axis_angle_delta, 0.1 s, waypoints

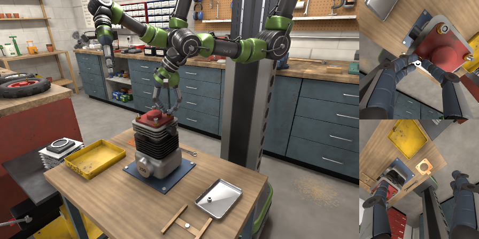R 535 -335 385, 0 0 -100, -59 -81 0, 126, tips 0 -75 146, 12 74 147, -12 74 147. L 511 -64 256, 3 2 -100, 57 -82 0, 8, tips 0 13 146, 12 -11 146, -12 -13 147. Base. Camera 1027 395 549, -71 -56 -44, -61 79 -4

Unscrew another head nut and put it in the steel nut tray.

right position: 0.0 -0.1 0.0; rotation: 0.22 -0.98 0.01 0.1; index: 0.0 0.0 0.0
left position: -0.1 -0.2 0.0; rotation: 0.04 -0.10 -0.99 21.3; gripper: 1.9; thumb: 0.0 0.7 -0.1; index: 0.0 -0.7 0.0; middle: 0.0 -0.5 0.0
base: 0.1 0.0 0.0
